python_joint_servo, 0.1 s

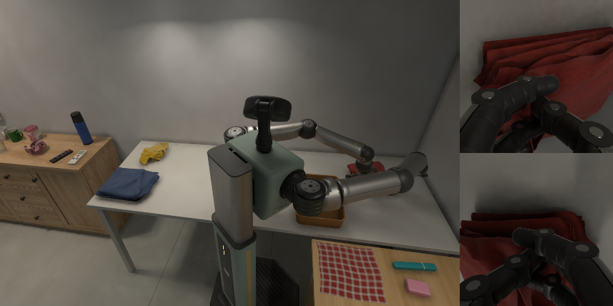R joints 93 26 -114 47 -41 28 -108, 799 -217 86, 36 40 -84, -49 -69 -54, 0, tips 0 -4 143, 23 -11 141, 0 10 150, -23 -6 142. L joints 95 -21 -113 51 -71 -16 36, 674 -122 94, 56 14 -82, 47 75 45, 0, tips 0 3 144, 23 10 141, 0 -14 149, -23 6 142. Torso joints 675. Base. Camera -490 -683 1108, 40 71 -58, 84 -54 -7
right.servo_j([1.615, 0.460, -1.992, 0.826, -0.709, 0.484, -1.882])
right.gripper.move(0.000)
right.move_thumb(0.000, -0.004, 0.143)
right.move_index(0.023, -0.011, 0.141)
right.move_middle(0.000, 0.010, 0.150)
right.move_ring(-0.023, -0.006, 0.142)
left.servo_j([1.667, -0.367, -1.981, 0.890, -1.248, -0.273, 0.632])
left.gripper.move(0.000)
left.move_thumb(0.000, 0.003, 0.144)
left.move_index(0.023, 0.010, 0.141)
left.move_middle(0.000, -0.014, 0.149)
left.move_ring(-0.023, 0.006, 0.142)
torso.move(0.675)
base.move(0.000, 0.000, 0.000)

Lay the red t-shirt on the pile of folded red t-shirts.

right.servo_j([1.584, 0.487, -1.970, 0.824, -0.667, 0.498, -1.892])
right.move_thumb(0.000, 0.015, 0.132)
right.move_middle(0.000, -0.011, 0.140)
right.move_ring(-0.023, -0.008, 0.141)
left.servo_j([1.629, -0.394, -1.966, 0.850, -1.273, -0.331, 0.620])
left.move_thumb(0.000, -0.018, 0.131)
left.move_index(0.023, 0.010, 0.140)
left.move_middle(0.000, 0.009, 0.140)
left.move_ring(-0.023, 0.008, 0.141)
